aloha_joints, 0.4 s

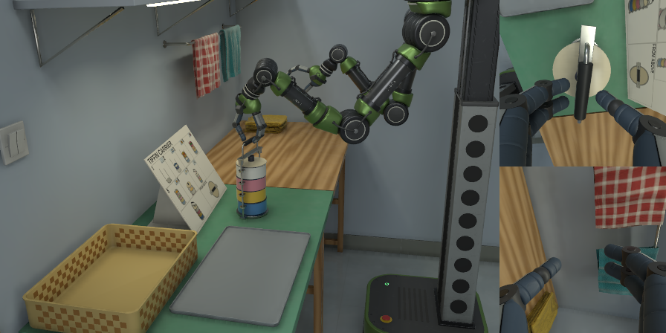R joints 0 5 136 0 -104 0, 598 -221 361, 97 0 -23, 23 0 97, 49, tips 0 -34 145, 12 33 146, -12 33 146. L joints 18 32 99 19 -96 157, 637 360 278, -1 0 -100, 97 -24 -1, 30, tips 0 24 145, 12 -23 146, -12 -23 146. Torso joints 666. Base. Camera 187 2036 787, 25 -91 -33, -97 -25 -4
[0.307, 0.553, 1.732, 0.336, -1.668, 2.737, 0.24, 0.000, 0.024, 0.145, 0.012, -0.023, 0.146, -0.012, -0.023, 0.146, 0.000, 0.087, 2.381, -0.001, -1.822, 0.002, 0.39, 0.000, -0.034, 0.145, 0.012, 0.033, 0.146, -0.012, 0.033, 0.146, 0.666, 0.000, 0.000, 0.000]

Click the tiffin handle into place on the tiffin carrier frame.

[0.312, 0.551, 1.735, 0.347, -1.667, 2.732, 0.14, 0.000, 0.018, 0.145, 0.012, -0.016, 0.146, -0.012, -0.017, 0.146, 0.000, 0.087, 2.381, -0.001, -1.822, 0.002, 0.40, 0.000, -0.034, 0.145, 0.012, 0.034, 0.147, -0.012, 0.034, 0.147, 0.666, 0.000, 0.000, 0.000]
